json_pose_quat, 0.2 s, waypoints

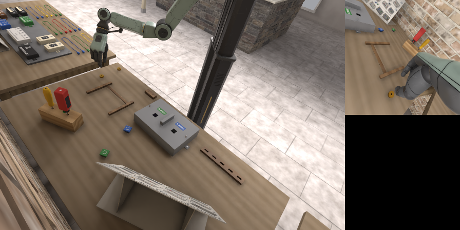R 608 85 126, -1 1 -100, 21 98 1, 22, tips 19 27 148, 20 84 150, 8 52 89, -13 48 79. Base. Camera 321 1163 835, -14 -69 -71, -99 2 17
{"arm": {"position": [0.608, 0.085, 0.126], "rotation": [0.003, -0.103, -0.995, -0.003], "gripper": 0.022, "thumb": [0.019, 0.027, 0.148], "index": [0.020, 0.084, 0.150], "middle": [0.008, 0.052, 0.089], "ring": [-0.013, 0.048, 0.079]}, "base": [0.000, 0.000, 0.000]}

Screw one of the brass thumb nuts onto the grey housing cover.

{"arm": {"position": [0.627, 0.068, 0.088], "rotation": [0.000, -0.125, -0.992, 0.002]}, "base": [0.000, 0.000, -0.001]}
